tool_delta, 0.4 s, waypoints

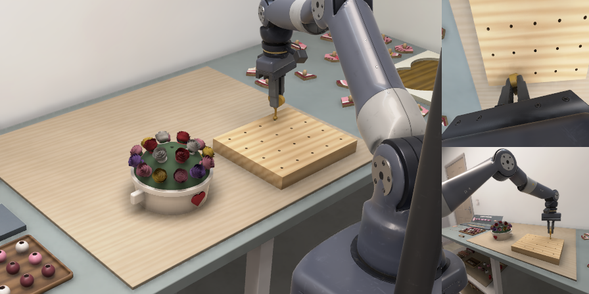R 162 786 1611, 7 100 -5, -59 0 -81, 11. Base. Camera 881, 2 50 87, 100 -3 0

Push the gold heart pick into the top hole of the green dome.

R504512443501500489496 B500500500
